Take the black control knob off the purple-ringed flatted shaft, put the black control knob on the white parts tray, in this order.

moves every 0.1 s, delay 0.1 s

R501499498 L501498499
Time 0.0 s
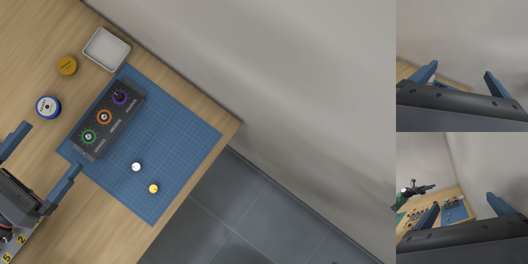C584 R558660230434517573574501567110e583734095 L441684263559507581579475444110e414710096

L501501501499500502500
L503505504497501505460
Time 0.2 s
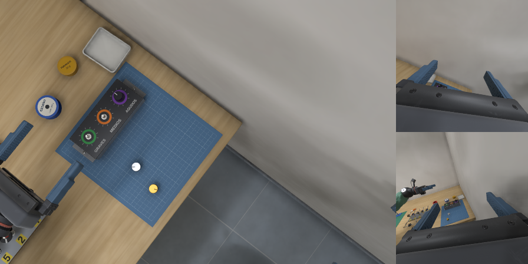C584 R558660230434517573574501567110e583734095 L441684263559507580579475444110e414710097

R500498499 L506513510494502510460
L509522517491502513461
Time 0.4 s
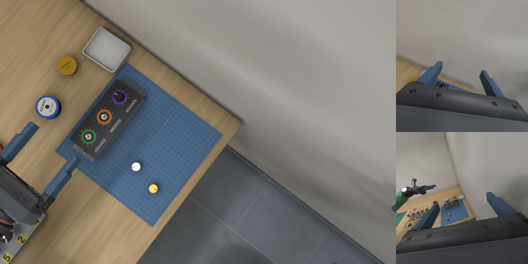C584 R558660229434517573574501567110e583734095 L442686265559512580580477444078e412709097

L511532523490503515500
L513538526490503515500
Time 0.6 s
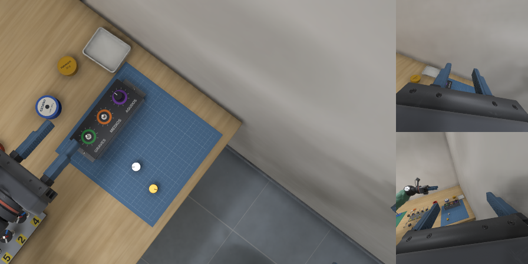C584 R558660230434517573574501567110e583733095 L444692269559523578581481444050e404705102

L514541527490504516500
L514543525490504516500
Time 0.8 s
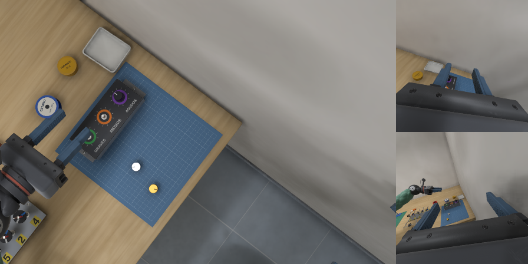C584 R557660230434517573574501567110e583734095 L446701275557535574581486443050e398702109

L512542522490505515500
L511539519490505515500
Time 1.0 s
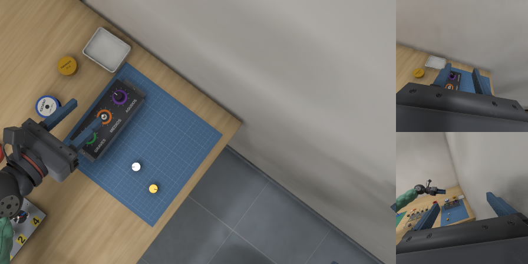C584 R558660230434517573574501567110e583734095 L449710280555546569581491441050e394699118

L509533516491505513500
L507527513494504511500
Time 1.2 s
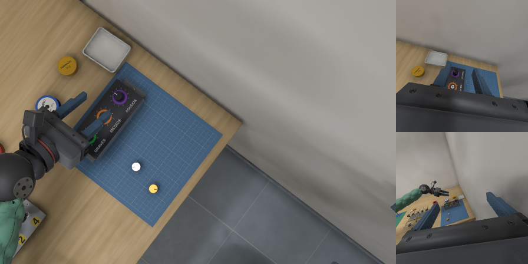C584 R558660230434517573574501567110e583734095 L451718285553556564579495439050e391697126

L505518509497503507500
L504511504
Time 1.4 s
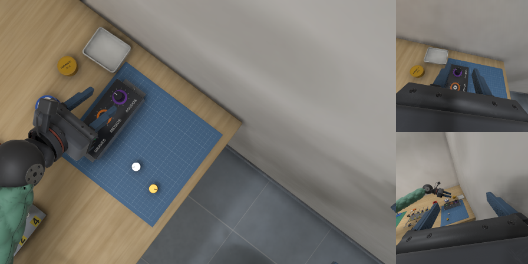C584 R558660230434517573574501567110e583734095 L453724287550562560578498437050e390696132

L503504501500501501500
L501500500
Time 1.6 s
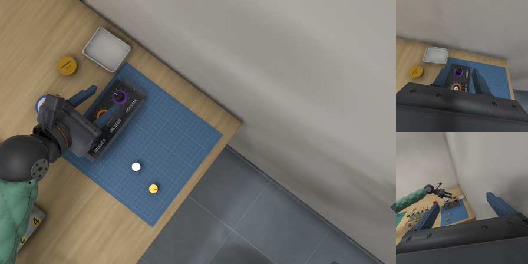C584 R558660230434517573574501567110e583734095 L453726288550563559577499436050e390696134

hold
hold
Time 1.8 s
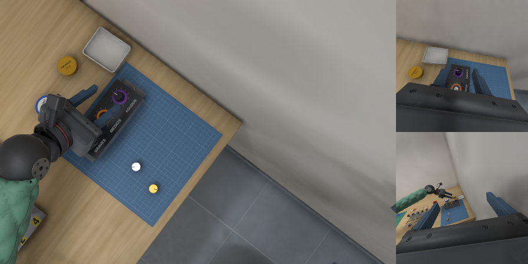C584 R558660230434517573574501567110e583734095 L453726289550563559577500436050e390696135

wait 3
L500496497e497497502
hold
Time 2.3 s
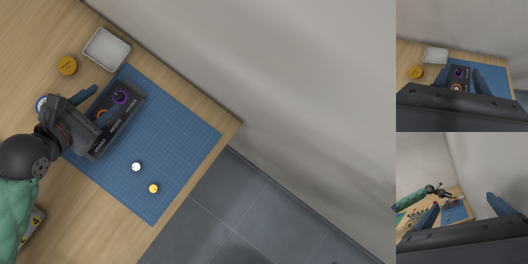C584 R558660230434517573574501567110e583734095 L453726289550563559577499436050e390696135

hold
hold
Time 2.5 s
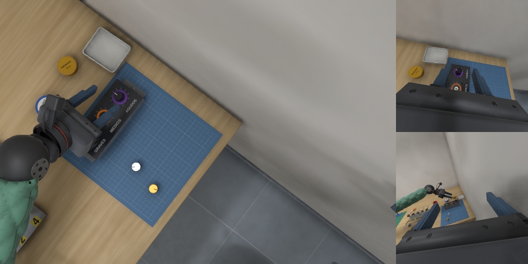C584 R558660230434517573574501567110e583734095 L453726288550563559577499436050e389695135

L503504500501500500487
L504510502
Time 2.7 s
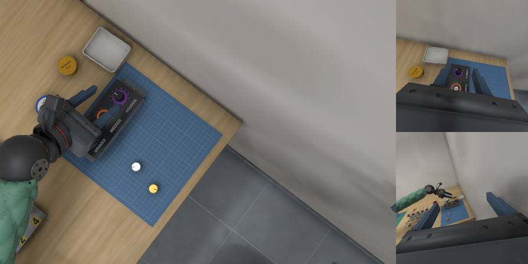C584 R558660230434517573574501567110e583734095 L453726288550563559577499436050e389695135

L505516504
L505519505
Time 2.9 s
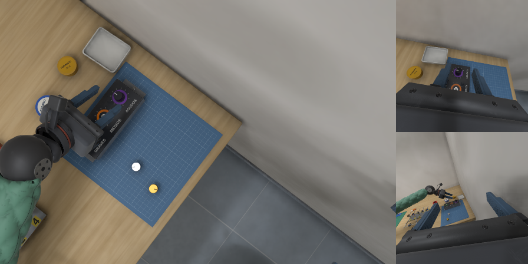C584 R558660230434517573574501567110e583734095 L454728289550563560577500436043e391696135

L506520505
L505518505
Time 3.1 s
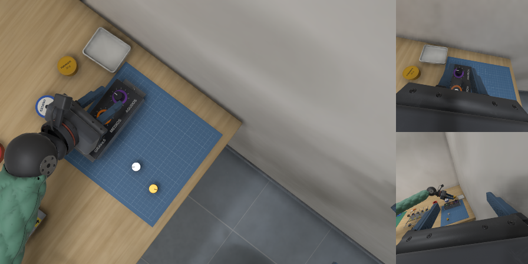C584 R558660230434517573574501567110e583734095 L455733290550563560577500436037e392698136

L506516505
L505513504e504503510
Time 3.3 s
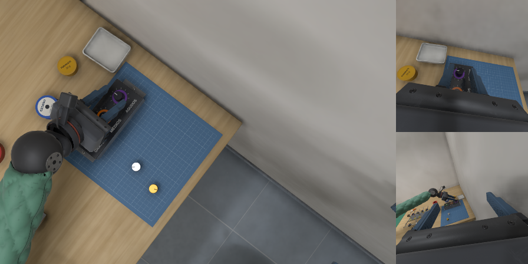C584 R558660230434517573574501567110e583734095 L456737292550563560577500436037e394700137

L504509503e503502509
L502506502
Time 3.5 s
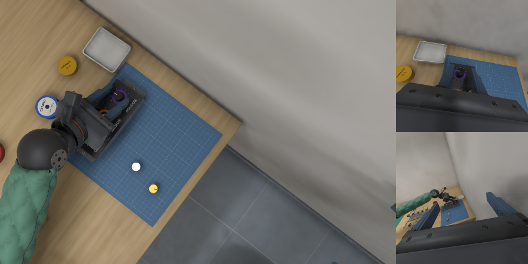C584 R558660230434517573574501567110e583734095 L457740293550563560577500436037e395701138

L502502500
hold
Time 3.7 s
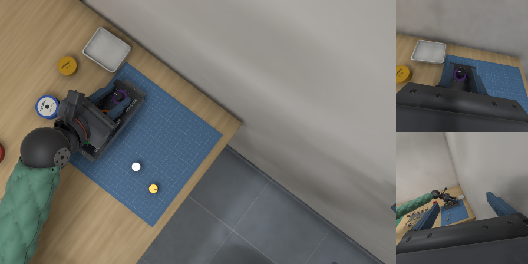C584 R558660230434517573574501567110e583734095 L457742294550563560577500436037e396701139

hold
L500498499500500500463
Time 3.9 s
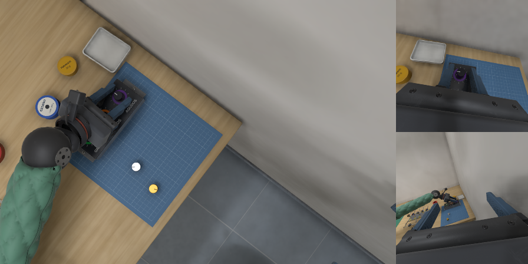C584 R558660230434517573574501567110e583734095 L458742294550563560577500436037e396701139

hold
hold
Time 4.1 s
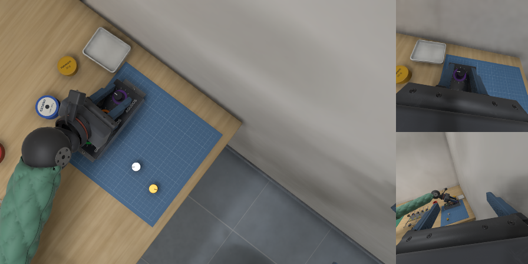C584 R558660230434517573574501567110e583734095 L458742294550563560577500436026e396701139

hold
hold
hold
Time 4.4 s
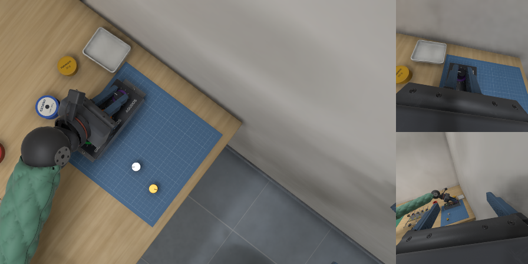C584 R558660230434517573574501567110e583734095 L457742294550563560577500436019e396701139

L501496498
L501494498
L501491498
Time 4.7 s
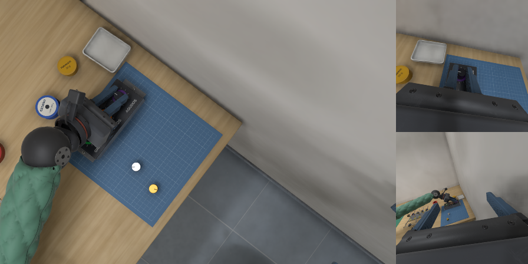C584 R558660230434517573574501567110e583734095 L457742294550563560577500436019e396701139

L501487498
L501483498
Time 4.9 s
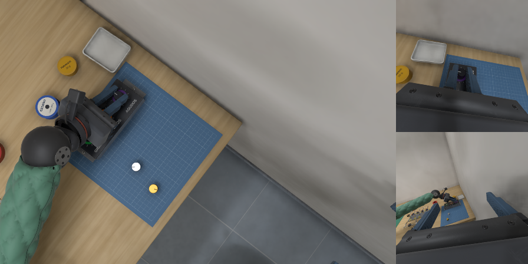C584 R557660230434517573574501567110e583734095 L457742294550563559577500436019e396701139

L501482498
L501485498
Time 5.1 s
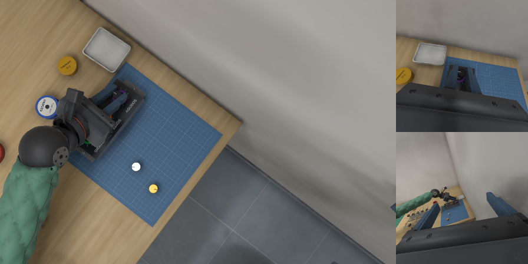C584 R558660230434517573574501567110e583734095 L458738294550563560577500436019e395701139

L501487500
L500489500
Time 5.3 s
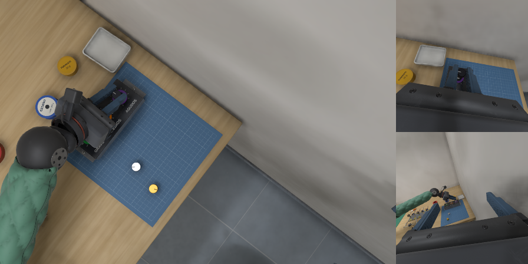C584 R558660229434517573574501567110e583734095 L458736293550563560577500436019e395700139

L500492500
hold
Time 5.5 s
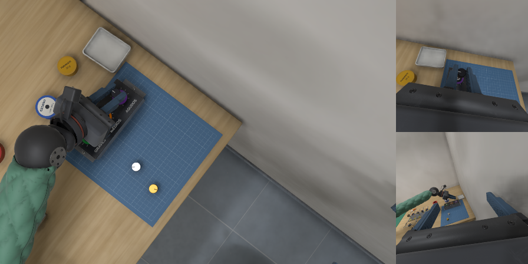C584 R558660230434517573574501567110e583734095 L458734294550563560577500436019e394700140

hold
hold
